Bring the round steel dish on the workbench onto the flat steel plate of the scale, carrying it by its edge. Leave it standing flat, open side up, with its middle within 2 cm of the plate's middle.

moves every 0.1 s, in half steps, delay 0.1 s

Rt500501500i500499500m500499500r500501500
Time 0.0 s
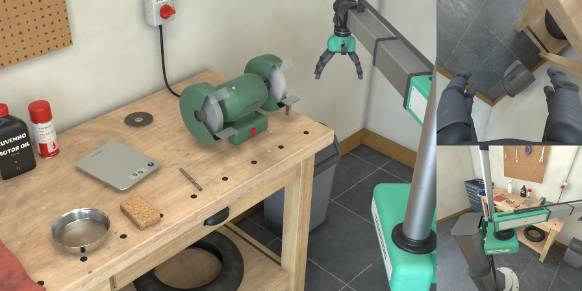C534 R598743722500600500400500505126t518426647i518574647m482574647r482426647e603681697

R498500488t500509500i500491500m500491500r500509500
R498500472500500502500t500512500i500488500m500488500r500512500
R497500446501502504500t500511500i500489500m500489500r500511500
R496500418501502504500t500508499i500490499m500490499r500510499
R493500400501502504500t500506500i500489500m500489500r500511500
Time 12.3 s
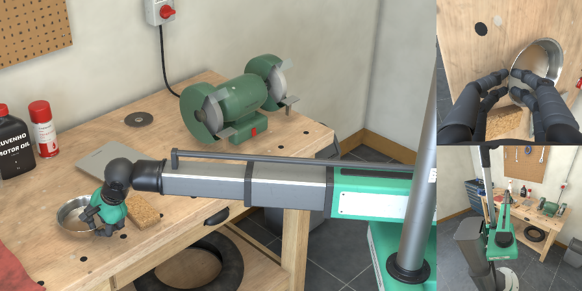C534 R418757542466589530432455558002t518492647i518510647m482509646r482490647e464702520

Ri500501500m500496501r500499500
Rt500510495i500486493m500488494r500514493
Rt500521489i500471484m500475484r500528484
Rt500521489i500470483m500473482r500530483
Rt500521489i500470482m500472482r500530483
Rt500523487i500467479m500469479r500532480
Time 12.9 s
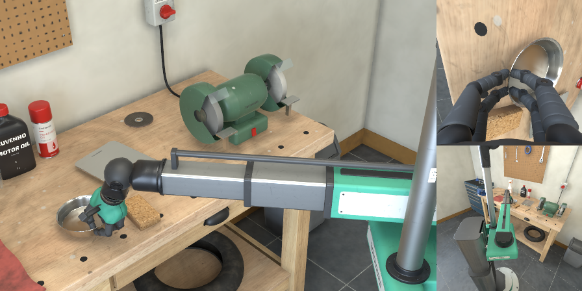C534 R418757542466589530432455558000t519495646i518508646m482506646r482493646e464702520

R500500498t500525484i500464475m500466475r500535476
R500500498500500502500t499526483i500462473m500464473r500536474
hold
Rt499525484r500536475
R498498500
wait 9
R500496500
R500484500e500484500
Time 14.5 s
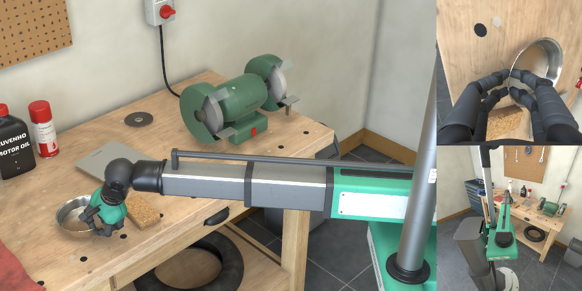C534 R418757542465589530433454558000t519495645i518508646m482506646r482494645e464702520

R500468500e500468498
R502454500e503460496
R502446500m500464474e505456495
R502448500e503456496
R500458498e500460498
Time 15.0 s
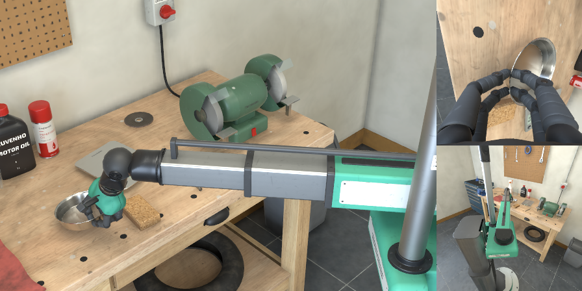C534 R418748542465589530433454558000t519495645i518508646m482506646r482494645e464694520

R500476500500500500500e498476500
hold
hold
hold
hold
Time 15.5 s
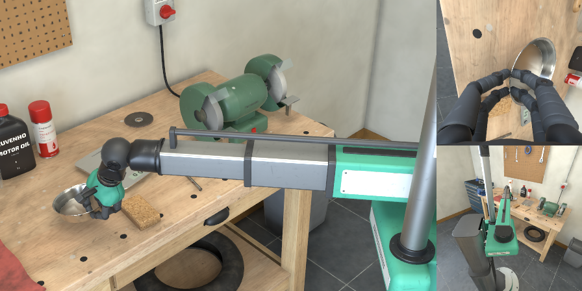C534 R418743542465589529433455558000t519495645i518508646m482506646r482494645e464688520

R502498512
R504498528
R507498552
R509498571i500461472m500464473r500535476
R511498589502498502500
